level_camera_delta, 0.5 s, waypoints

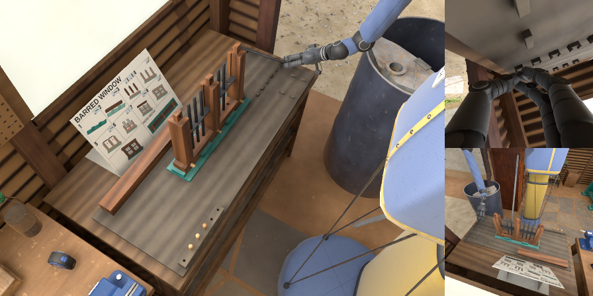R 308 1179 1273, -68 61 41, -70 -36 -62, 0, tips 0 -9 175, 15 14 178, -15 1 174. Base. Camera 1239, 0 83 56, 100 0 0

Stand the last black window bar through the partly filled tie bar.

R477419519459507478500t500521489i500479491m500491495 B500500500
